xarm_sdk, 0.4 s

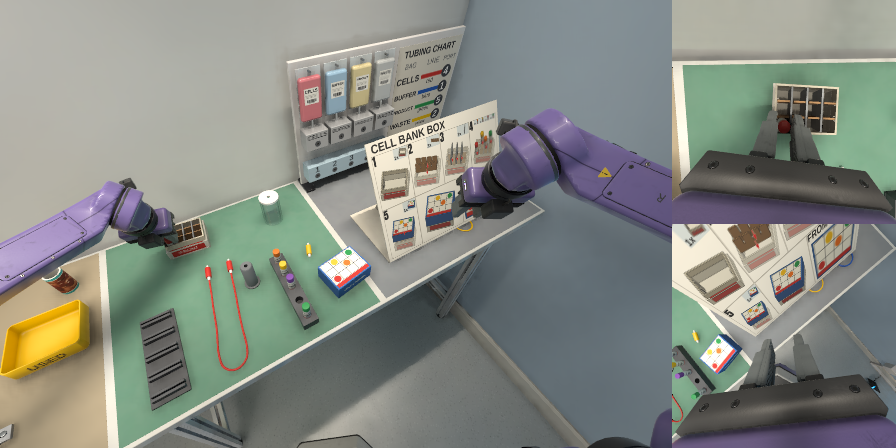R 485 -298 233, 42 -5 -91, -13 -99 0, 28. L 626 354 64, 40 8 -91, 19 -98 0, 22. Base. Camera 128 -9 625, 66 -8 -75, -11 -99 0
right.set_servo_cartesian([484.9, -298.4, 232.7, 179.9, -25.0, -7.2])
right.set_gripper_position(254)
left.set_servo_cartesian([626.0, 354.0, 63.7, 179.8, -24.2, 11.2])
left.set_gripper_position(195)
base.move(0.0, 0.0, 0.0)

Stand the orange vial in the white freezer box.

right.set_servo_cartesian([484.8, -298.4, 232.8, 179.9, -25.0, -7.2])
left.set_servo_cartesian([618.2, 324.0, 109.2, 179.9, -24.2, 6.5])
